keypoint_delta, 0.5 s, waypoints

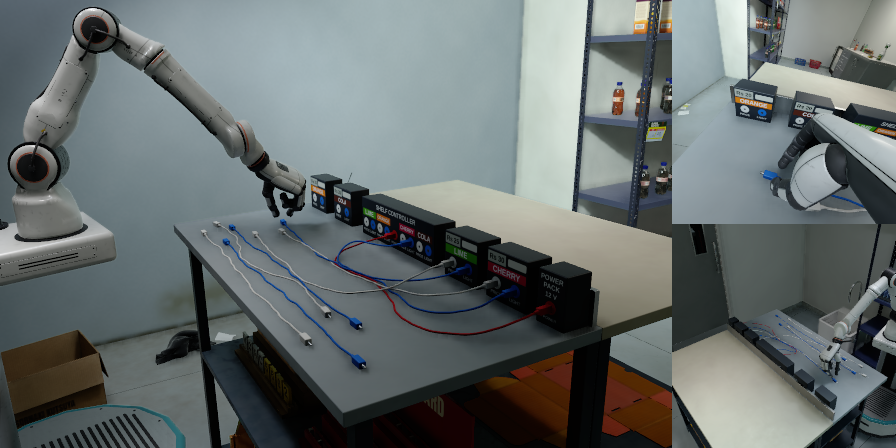R -171 445 1684, -13 93 35, 96 4 26, 7, tips 22 46 177, 22 86 178, 9 62 105, -14 57 94, -30 56 85. Base. Camera 492, -1 28 96, 100 4 0

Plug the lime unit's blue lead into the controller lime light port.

R500528513495500499504501501t500500500i500500499m500500500r500500500l500500500 B500500500
